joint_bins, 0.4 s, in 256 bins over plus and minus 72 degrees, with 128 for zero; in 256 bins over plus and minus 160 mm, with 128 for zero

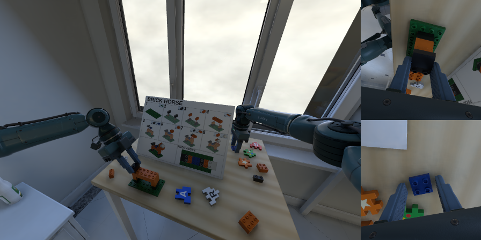R joints 94 24 -112 45 -74 78 -72, 627 -265 15, 1 -1 -100, 100 1 1, 46. L joints 92 59 -93 103 119 -76 -67, 424 190 83, -16 -48 -87, 96 -29 -1, 31. Torso joints 229. Base. Camera 119 4 445, 88 4 -47, 4 -100 0

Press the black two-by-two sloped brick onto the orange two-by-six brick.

128 128 128 129 128 128 128 106 129 128 129 129 129 127 129 0 128 128 128 128
